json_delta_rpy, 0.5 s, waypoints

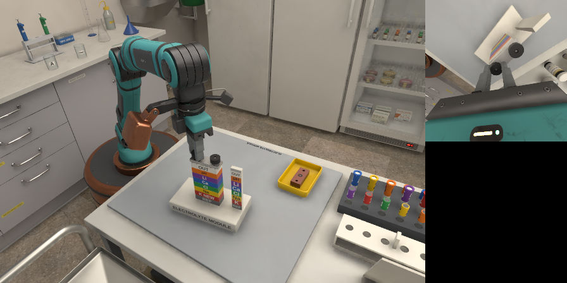R 929 -13 197, 0 0 -100, 100 -3 0, 23. Camera 1478 -254 649, -72 38 -58, 50 86 -7

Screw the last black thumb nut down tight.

{"arm": {"position": {"x": 0.7, "y": -0.5, "z": -0.3}, "rotation": {"roll": -0.1, "pitch": 0.0, "yaw": -62.5}, "grip": 0.00}}
